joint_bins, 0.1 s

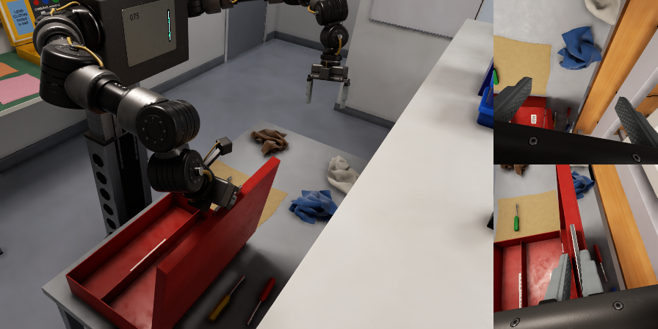R joints 100 36 -112 47 -66 57 19, 661 -334 390, 5 67 -74, 100 1 8, 14. L joints 104 38 -106 83 -66 15 47, 634 277 362, 17 -26 -95, 99 1 17, 110. Torso joints 898. Base. Camera 997 -842 941, -40 69 -60, 84 54 7

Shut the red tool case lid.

126 139 142 146 128 113 134 31 128 128 128 128 128 128 128 255 128 128 128 128
